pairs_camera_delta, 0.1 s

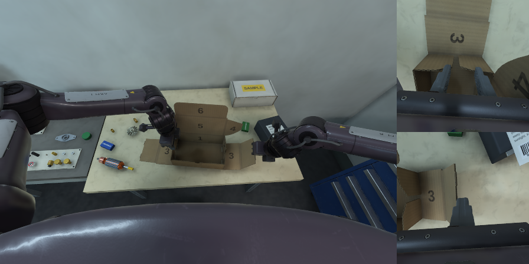R 252 86 682, -6 23 97, 99 9 4, 0. L -112 46 722, 6 45 89, 8 -89 45, 43. Base. Head 0 58. Camera 1503, 0 -53 -85

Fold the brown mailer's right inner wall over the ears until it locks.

R: position x=-33 y=-18 z=-18 rotation rx=-2.9 ry=-6.1 rz=+1.8 grip=+40 | L: position x=-1 y=+5 z=+7 rotation rx=-0.6 ry=-0.1 rz=+0.1 grip=+1 | base forward=+0 left=+0 turn_left=+0.0 | head pan=-0.1 tilt=+0.0
